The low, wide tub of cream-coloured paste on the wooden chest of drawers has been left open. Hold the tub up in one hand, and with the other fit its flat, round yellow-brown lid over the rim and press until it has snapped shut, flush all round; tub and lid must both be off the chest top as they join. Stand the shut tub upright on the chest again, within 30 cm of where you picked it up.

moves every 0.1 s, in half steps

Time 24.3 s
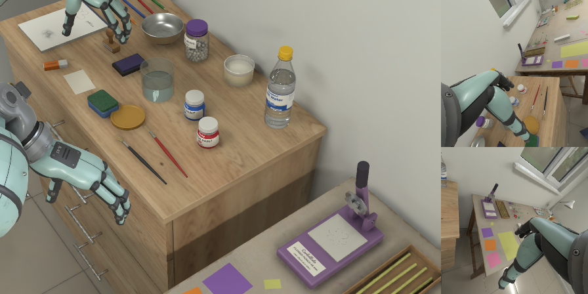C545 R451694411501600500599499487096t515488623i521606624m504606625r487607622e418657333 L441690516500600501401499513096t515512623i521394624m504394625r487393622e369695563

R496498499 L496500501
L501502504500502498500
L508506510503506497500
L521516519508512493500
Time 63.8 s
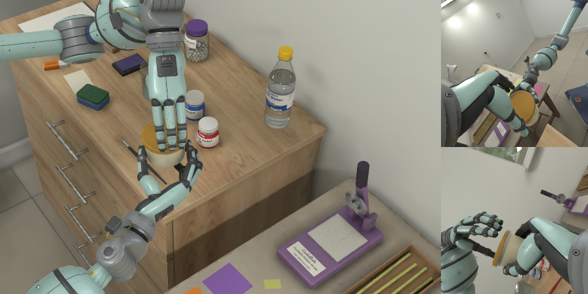C545 R478709455484469594599499517067t515509625i521590625m503590625r489548616e396744358 L478698458501600497485503599091t515507624i521401625m504400625r487400622e426699525

Lt500491500i500510500m500510500r500510500
Lt500492499i500510500m500511500r500511500
Lt500493499i500510500m500511500r500511500
Lt500492500i500505500m500505500r500505500
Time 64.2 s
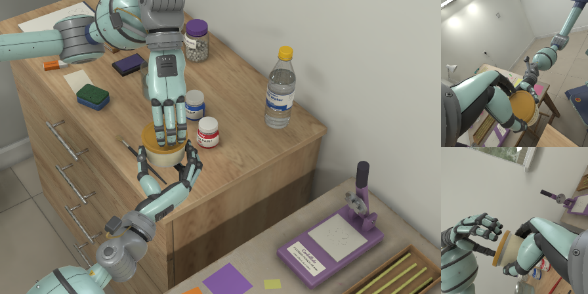C545 R478709455484469594599499517067t515509625i521590625m503590625r489548616e396744358 L478698458501600497485503599067t515496624i521415625m504414625r487414622e426699525

Lt500495500i500504500m500504500r500504500
Lt500496500
Li500502500
Lt500492500i500505500m500503500
L496500499t499500500i501500500m500501500
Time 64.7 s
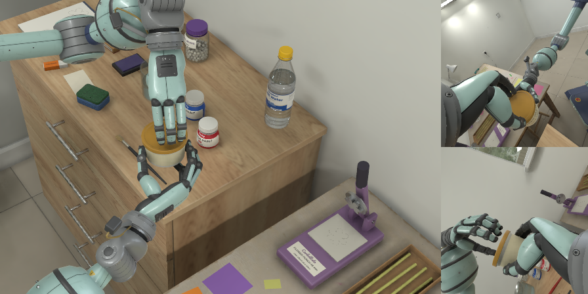C545 R478709455484469594599499517067t515509625i521590625m503590625r489548616e396744358 L478698458501600497485503599057t515489624i521418625m504417625r487416622e426699525

L496504499t500501500i500499500
L498508500m500499500
L498510502t500501500i500499500
L496510501
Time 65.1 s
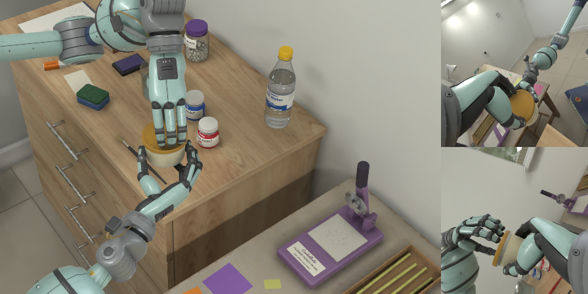C545 R478709455484469594599499517067t514509625i520590625m503590625r489548616e396744358 L478700458501600497485503599058t515490624i521417625m504417625r487416622e426700525

L496510499
L496512499
L496514499
L498518502t500499500
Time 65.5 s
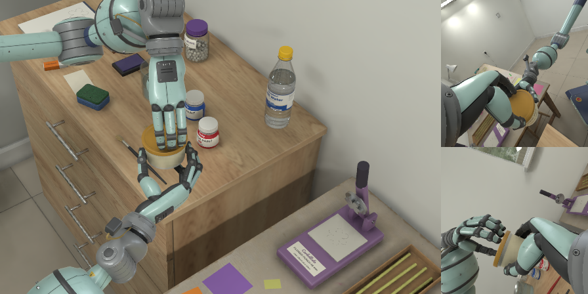C545 R478710455484470594599500517067t513509625i520590625m503590625r488548616e396744358 L478701458502600497485503599058t515490624i521417625m504417625r487416622e425701525

Rr500499501 L498520502
L496522501
L496524499
L496526499
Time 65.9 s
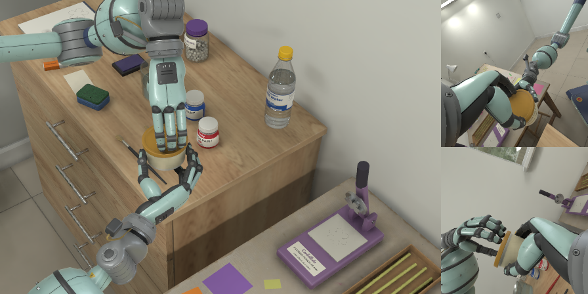C545 R478711455484470594599500517067t513509625i520590625m503590625r488548617e396744358 L478702458502600497485504599058t515490624i521417625m504417625r487416622e425701526

L496530499m499499501
L496534499
R494496501500500500500 L496498501500500500500
R494494501 L496496501502500500500
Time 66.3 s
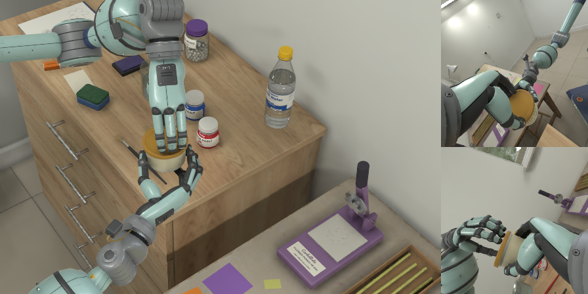C545 R478711455484470594599500517067t513509625i520590625m503590625r488548617e396744358 L478702458502600497485504599058t515489624i521416625m504416625r487416622e425701526

Rr500500499
Rr500501499
Rr501501498
Rr500501500
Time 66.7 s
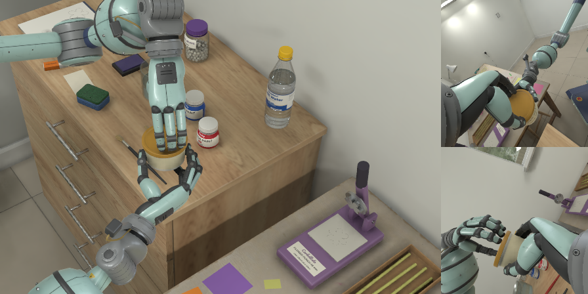C545 R478711455484470594599500517067t513509625i520590625m503590625r489548616e396744358 L478702458502600497485503599058t515489624i521417625m504416625r487416622e425701526

L496502501500500502500t500502500i500499500m500499500r500499500
Rr499499502 L496498501t500506500i500495500m500494500r500495500
L496494499t500511500i500492500m500490500r500492500
L496494499502500500500t500515500i500490500m500485500r500490500
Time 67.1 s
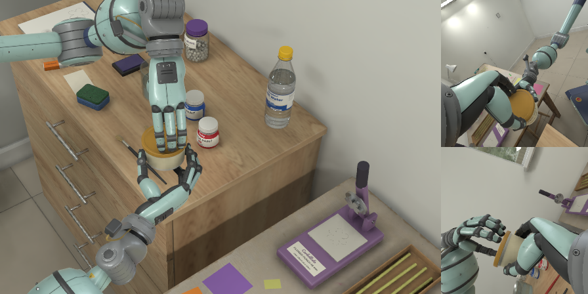C545 R478711455484470594599500517067t514509625i521590625m503590625r488548617e396744358 L478702458501600497485503599068t515495624i521412626m504411625r487412622e425701525

L496494499t500514500i500489500m500487500r500489500
L497494497t500510499i500490500m500491499r500490500
Lt500507499i500490499m500493500r500489500
L497496497r500493500
